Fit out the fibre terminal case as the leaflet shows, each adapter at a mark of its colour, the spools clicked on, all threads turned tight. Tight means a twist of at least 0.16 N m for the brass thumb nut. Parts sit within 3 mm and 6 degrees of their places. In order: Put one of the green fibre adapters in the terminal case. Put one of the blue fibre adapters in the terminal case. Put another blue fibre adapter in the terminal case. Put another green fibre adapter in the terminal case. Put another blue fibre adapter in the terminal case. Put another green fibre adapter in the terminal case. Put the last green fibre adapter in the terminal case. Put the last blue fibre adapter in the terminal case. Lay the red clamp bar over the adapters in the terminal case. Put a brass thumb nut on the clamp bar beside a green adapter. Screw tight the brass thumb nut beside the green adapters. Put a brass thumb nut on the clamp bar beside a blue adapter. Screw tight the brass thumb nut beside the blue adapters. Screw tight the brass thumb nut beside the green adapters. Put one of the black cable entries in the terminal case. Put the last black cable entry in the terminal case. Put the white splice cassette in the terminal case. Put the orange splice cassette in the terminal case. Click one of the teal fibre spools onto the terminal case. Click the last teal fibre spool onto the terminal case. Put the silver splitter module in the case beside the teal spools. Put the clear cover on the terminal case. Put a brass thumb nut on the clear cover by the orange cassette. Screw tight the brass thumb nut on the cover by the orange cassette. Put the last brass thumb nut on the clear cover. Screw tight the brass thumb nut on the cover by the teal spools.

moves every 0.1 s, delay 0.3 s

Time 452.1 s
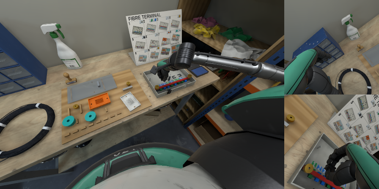C555 R528592344518598506462501592017t515531624i523562625m507563626r490542559l478540554e610543290 L382515278500600500548500412096t515512623i521394624m504394625r487393622l472396602e375524198 E482552

R551507497501492498500t500505498m500496498
R543505495501493498500t500504499i499500500m500497499r500500501l500500501e506471467
R532504495501495498500t500503499i500501500l500499502
R518502497501497499500t500504499i500500499r500500502
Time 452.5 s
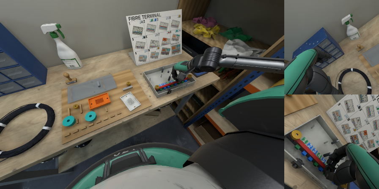C555 R553595346522597512448501586016t515531625i524562625m506563625r490542558l479541553e621526272 L382515278500600500548500412096t515512623i521394624m504394625r487393622l472396602e375524198 E482552

hold
Ri500499500
hold
Rt500505499m500496498
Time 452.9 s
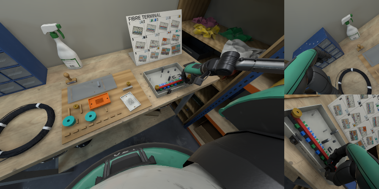C555 R565597344523596514443501582017t515531624i523563625m506563626r490542560l479540555e622517262 L382515278500600500548500412096t515512623i521394624m504394625r487393622l472396602e375524198 E482552

R500501499499500499500m500495498r500500499l500500499
R499503498498499498500t500506498i500498499
R499504498r500500498l500501499
R500503500
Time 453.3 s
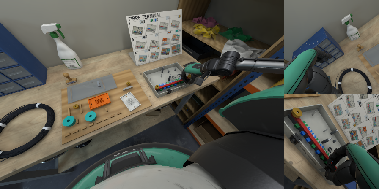C555 R565597344523596514443502582017t515531624i523562625m506563625r490542560l479540555e623517262 L382515278500600500548500412096t515512623i521394624m504394625r487393622l472396602e375524198 E482552

R500503500t500507498l500501499
R500502500t500509498i499498500m500494498r499501499l500500499
R500502499t500510498i499497500r499501498l500500498
R501501499m500493498
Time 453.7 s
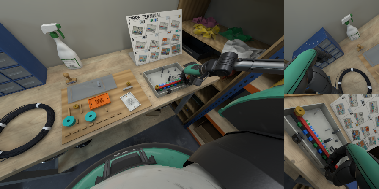C555 R565598344524596513442504581016t515531624i524562624m506563625r490542559l478541554e622517263 L382515278500600500548500412096t515512623i521394624m504394625r487393622l472396602e375524198 E482552

R500502499t500509498i500497499r500501498l500501498
Rt500507498i500498499m500495498
R499501500t500505498i500499499l501500500
R499501500t500504499i500500499m500497498r500499502l501499502
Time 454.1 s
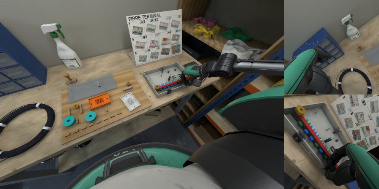C555 R565599344525596513442504581016t515532624i523562625m507563626r490542557l478541552e622518263 L382515278500600500548500412096t515512623i521394624m504394625r487393622l472396602e375524198 E482552

R499500500499500502500i500500501r500499503
R499500500499500504500t500506499i500499501m500496499r500499503l501499502
R501500500497500507500t500507498i500498500r500500501
R503501501496500510500t500505499i500499499
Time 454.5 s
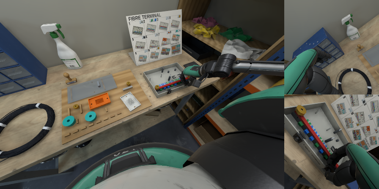C555 R564600344524596512442504581017t515531624i523562624m507563625r490542557l478541552e622518263 L382515278500600500548500412096t515512623i521394624m504394625r487393622l472396602e375524198 E482552

R505501502494501513500t500504499
R505501502494501514500r500499501l500500501
R505502503495500512500
R504503503497500508500t500505499
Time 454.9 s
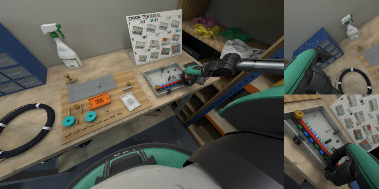C555 R565601344513599508442501581016t515531624i524562625m507563626r490542559l479540553e622516262 L382515278500600500548500412096t515512623i521394624m504394625r487393622l472396602e375524198 E482552

hold
R501500500
R501500500500500501500
hold
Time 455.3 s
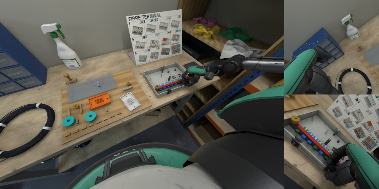C555 R566602344499600501442499581017t515530625i524562625m507563626r490541560l478540554e622515262 L382515278500600500548500412096t515512623i521394624m504394625r487393622l472396602e375524198 E482552

hold
R500495500501500498500
R499491500502500496500
R497492499504500492500i500501500
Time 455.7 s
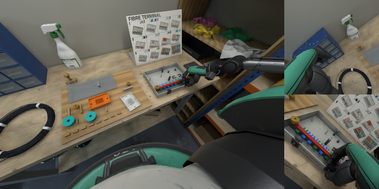C555 R566602344497600501442498581017t515531625i524562625m507563626r490541560l478540554e622515262 L382515278500600500548500412096t515512623i521394624m504394625r487393622l472396602e375524198 E482552

R495495497506500488500
R495497497507499486500
R496497498507499487500
R497497500504500492500
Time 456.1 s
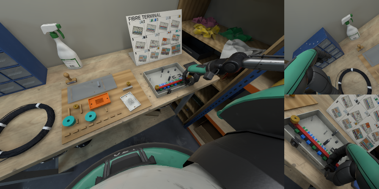C555 R566599344503600504442499581017t515531625i524562625m507563626r490541560l478540554e622514261 L382515278500600500548500412096t515512623i521394624m504394625r487393622l472396602e375524198 E482552

hold
R500500500
hold
hold
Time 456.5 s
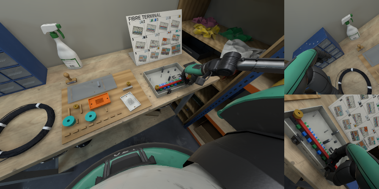C555 R565598344520597513442501581017t515531625i524563625m507563626r490541560l478540554e622515262 L382515278500600500548500412096t515512623i521394624m504394625r487393622l472396602e375524198 E482552

R501499499499499502500
R502499499498499504500
R502500500499500504500
R500502500
R500503500
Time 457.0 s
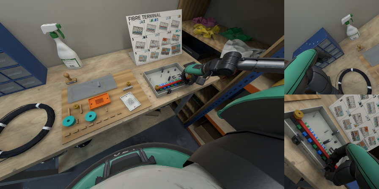C555 R565598344518598512441501581017t515531625i524563625m507563626r490541560l478540554e622515262 L382515278500600500548500412096t515512623i521394624m504394625r487393622l472396602e375524198 E482552

R500503500
R500502499
hold
R500501499
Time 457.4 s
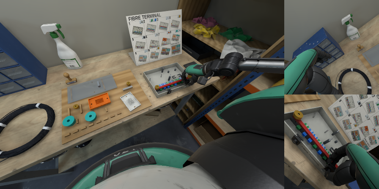C555 R565599344516598511441500581017t515531625i524563625m507563626r490541560l478540554e622514261 L382515278500600500548500412096t515512623i521394624m504394625r487393622l472396602e375524198 E482552

hold
R499502500
hold
R499501499499500502500
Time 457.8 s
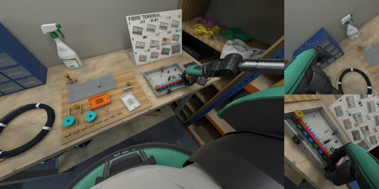C555 R565599343516598511441500581017t515531625i524563625m507563626r490541560l478540554e622514261 L382515278500600500548500412096t515512623i521394624m504394625r487393622l472396602e375524198 E482552

R499499499498500504500
R501500500497500507500
R503501501496500510500
R506501502494500512500
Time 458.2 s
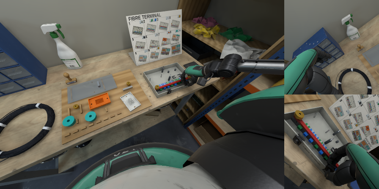C555 R565600343514598510441500581017t515531625i524563625m507563626r490541560l478540554e622515261 L382515278500600500548500412096t515512623i521394624m504394625r487393622l472396602e375524198 E482552

R507501503494501513500
R506503503495501512500
R504503503497501509500
R502502502
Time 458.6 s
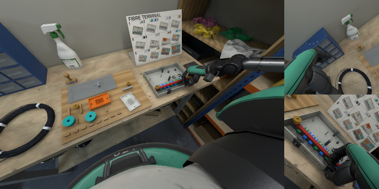C555 R565600343500600503441497581017t515531625i524563625m507563626r490541560l478540554e622513261 L382515278500600500548500412096t515512623i521394624m504394625r487393622l472396602e375524198 E482552

hold
hold
hold
R500496500500500499500
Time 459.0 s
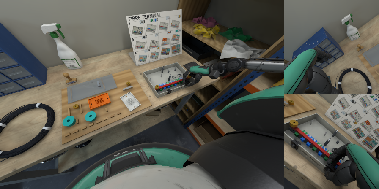C555 R566601344489599499442494581017t515531625i524563625m507563626r490541560l478540554e622515261 L382515278500600500548500412096t515512623i521394624m504394625r487393622l472396602e375524198 E482552

R499492499501500496500
R497493498503499492500
R496496498505499488500
R495497498506499486500
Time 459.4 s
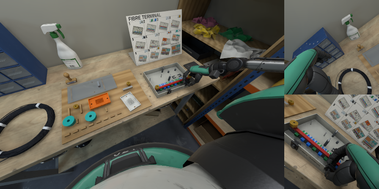C555 R566601344490599499442495581017t515531625i524563625m507563626r490541560l478540554e622514261 L382515278500600500548500412096t515512623i521394624m504394625r487393622l472396602e375524198 E482552

R494498498506499486500
R495498498506499486500
R496498498506499487500
R498498499505500491500
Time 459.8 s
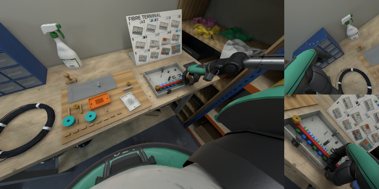C555 R565599344508599507441499581017t515531625i524563625m507563626r490541560l478540554e621511262 L382515278500600500548500412096t515512623i521394624m504394625r487393622l472396602e375524198 E482552

hold
hold
hold
hold
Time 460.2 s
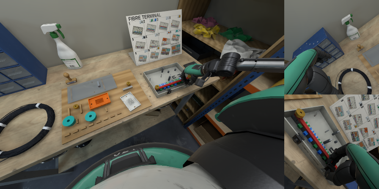C555 R564598343522596515441501581017t515531625i524563625m507563626r490541560l478540554e621513263 L382515278500600500548500412096t515512623i521394624m504394625r487393622l472396602e375524198 E482552

hold
R501500500
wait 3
R501497500497500504500
R502495501495500508500
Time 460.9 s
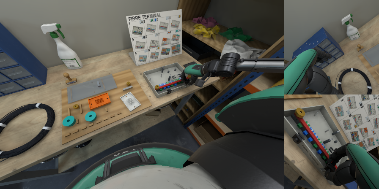C555 R565598344522596515441501581017t515531625i524563625m507563626r490541560l478540554e622513262 L382515278500600500548500412096t515512623i521394624m504394625r487393622l472396602e375524198 E482552

R502495501496500507500
hold
hold
hold
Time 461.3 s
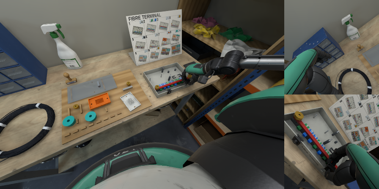C555 R565597343516598510441501580017t515531625i524563625m507563626r490541560l478540554e621511262 L382515278500600500548500412096t515512623i521394624m504394625r487393622l472396602e375524198 E482552

R500503501501501500500
R500506501
R500506501
R501504500
